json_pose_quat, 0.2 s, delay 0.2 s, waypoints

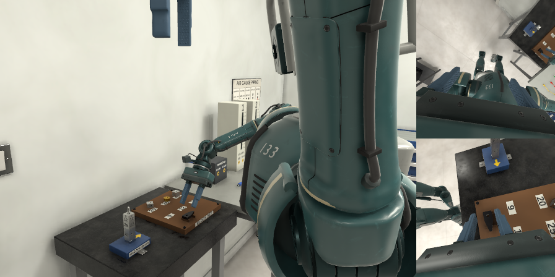R 360 -404 936, 25 54 -80, 91 -41 0, 40. L 264 116 1442, 0 0 -100, 0 -100 0, 110. Base. Camera 153 531 1389, 14 -96 -22, -99 -15 1
{"right": {"position": [0.360, -0.404, 0.936], "rotation": [0.170, -0.799, -0.514, -0.263], "gripper": 0.040}, "left": {"position": [0.264, 0.116, 1.442], "rotation": [0.001, 1.000, 0.001, 0.001], "gripper": 0.110}, "base": [0.000, 0.000, 0.000]}

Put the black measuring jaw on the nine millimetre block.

{"right": {"position": [0.364, -0.396, 0.900], "rotation": [0.170, -0.799, -0.513, -0.263]}, "left": {"position": [0.265, 0.116, 1.442]}}
